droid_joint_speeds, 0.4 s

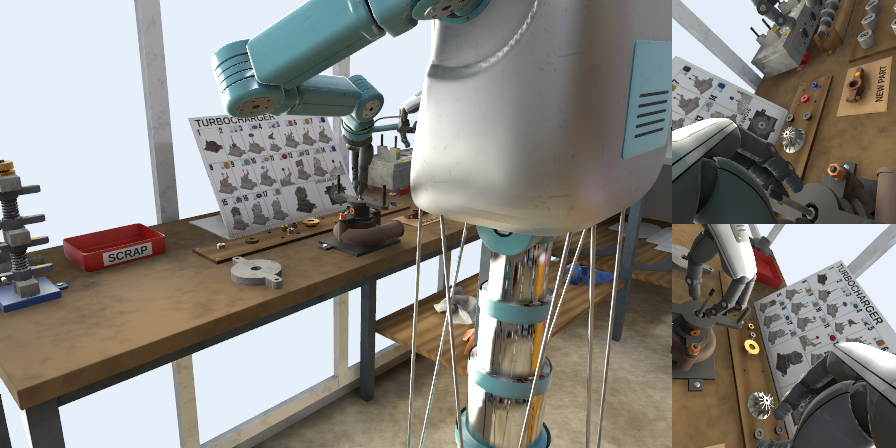R joints 19 46 -20 123 57 -76 -5, 404 -216 202, 0 0 -100, 71 70 0, 11, tips 15 29 124, 15 65 125, 6 44 75. L joints 64 26 -95 113 28 -61 58, 386 -6 134, 2 0 -100, -76 65 -2, 22, tips 15 -27 124, 25 -63 126, 7 -64 125. Torso joints 455. Base. Camera -413 838 406, 69 -66 -30, -69 -72 0

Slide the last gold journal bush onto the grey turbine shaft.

[0.00, 0.00, 0.00, -0.01, 0.00, 0.00, 0.00, 0.88, 0.000, 0.000, 0.000, 0.000, 0.000, 0.000, 0.000, 0.000, 0.000, 0.16, 0.01, 0.16, 0.13, 0.19, -0.30, 0.13, 0.75, 0.000, 0.002, 0.001, -0.001, -0.006, -0.003, 0.000, -0.007, 0.000, 0.002, 0.000, 0.000, 0.000]
